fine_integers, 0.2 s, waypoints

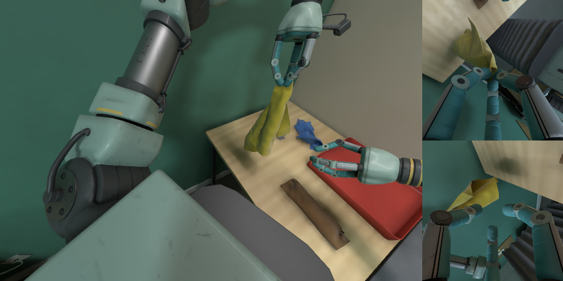R 474 -53 223, -1 87 -50, -88 -25 -41, 36, tips 0 -26 146, 22 13 147, -22 13 147. L 488 128 405, -36 -21 -91, -43 -82 37, 1, tips 0 7 148, 8 -5 148, -7 -3 148. Base. Camera 86 48 591, 49 41 -77, 64 -77 0
47417,-5285,22349,-18595,10987,6529,3588,0,-2595,14641,2235,1309,14658,-2245,1306,14650,48763,12794,40459,27038,-7307,-4361,55,0,745,14804,842,-509,14847,-670,-348,14809,0,0,0

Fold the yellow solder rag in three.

47792,-4071,23009,-19138,9999,6995,3601,0,-2612,14669,2265,1315,14689,-2237,1320,14639,48356,12742,40176,26617,-9423,-4702,152,0,-558,14129,-924,481,13805,865,508,13796,1,2,1
